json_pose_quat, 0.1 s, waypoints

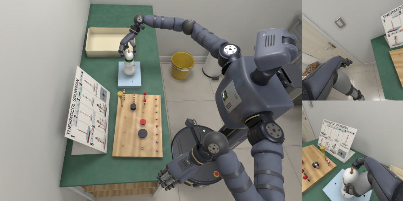R 593 -450 201, -12 48 -87, 97 25 1, 50, tips 16 14 124, 24 79 125, 6 79 125, -10 43 56, -22 42 51. L 462 316 349, 0 0 -100, -92 -38 0, 96, tips 15 12 123, 21 -106 124, 4 -106 125, -13 -107 122, -28 -104 102. Base. Camera 619 469 1090, -12 -53 -84, -99 11 7
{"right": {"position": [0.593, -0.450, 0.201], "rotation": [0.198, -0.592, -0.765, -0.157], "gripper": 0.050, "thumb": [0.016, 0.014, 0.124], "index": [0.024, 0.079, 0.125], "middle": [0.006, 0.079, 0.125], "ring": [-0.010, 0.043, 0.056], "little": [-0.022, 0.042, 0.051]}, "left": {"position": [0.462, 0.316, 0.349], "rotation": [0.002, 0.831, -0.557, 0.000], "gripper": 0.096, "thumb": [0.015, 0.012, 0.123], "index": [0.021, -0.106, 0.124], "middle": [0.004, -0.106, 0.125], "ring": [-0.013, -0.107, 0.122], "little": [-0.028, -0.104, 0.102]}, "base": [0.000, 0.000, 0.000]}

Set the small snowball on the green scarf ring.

{"right": {"gripper": 0.045, "thumb": [0.016, 0.015, 0.124], "middle": [0.006, 0.078, 0.125], "little": [-0.021, 0.041, 0.051]}}
